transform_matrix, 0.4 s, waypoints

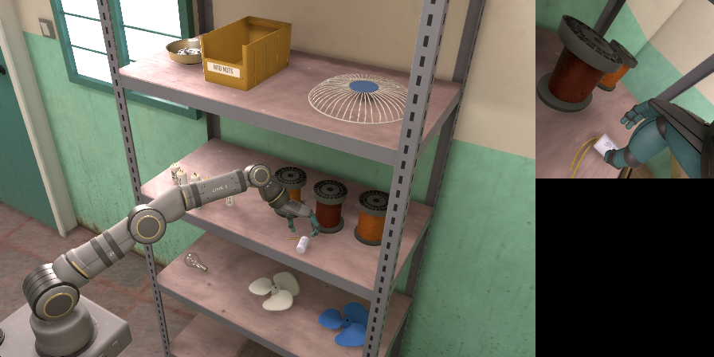R 608 -372 60, 9 -11 -99, 22 -97 13, 46, tips 13 10 104, 18 69 105, 3 69 105. Camera -337 -843 937, 71 44 -55, 53 -85 0
matrix: 0.972 0.218 0.091 0.608 0.227 -0.968 -0.108 -0.372 0.065 0.126 -0.990 0.060; gripper: 0.046; thumb: 0.013 0.010 0.104; index: 0.018 0.069 0.105; middle: 0.003 0.069 0.105

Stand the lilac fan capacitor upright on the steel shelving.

matrix: 0.972 0.218 0.091 0.607 0.227 -0.968 -0.108 -0.376 0.065 0.126 -0.990 0.020; middle: 0.003 0.069 0.106
